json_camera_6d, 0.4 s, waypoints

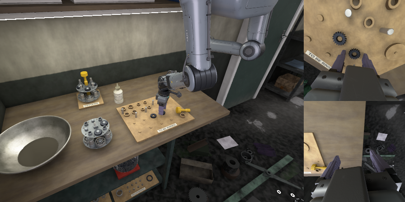R 339 -228 1199, -4 80 60, 77 -35 53, 94. L 66 57 1033, -4 80 59, 35 -55 76, 53. Base. Camera 1519, 4 -80 -60
{"right": {"position": [0.339, -0.228, 1.199], "rotation": [-0.635, -0.481, 0.605, 0.771, -0.354, 0.529], "gripper": 0.094}, "left": {"position": [0.066, 0.057, 1.033], "rotation": [-0.937, -0.240, 0.256, 0.348, -0.546, 0.762], "gripper": 0.053}, "base": [0.000, 0.000, 0.000]}

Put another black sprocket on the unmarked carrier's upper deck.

{"right": {"position": [0.339, -0.228, 1.199], "rotation": [-0.635, -0.481, 0.605, 0.771, -0.354, 0.529], "gripper": 0.094}, "left": {"position": [0.067, 0.067, 1.041], "rotation": [-0.936, -0.241, 0.256, 0.349, -0.545, 0.762], "gripper": 0.053}, "base": [0.000, 0.000, 0.000]}
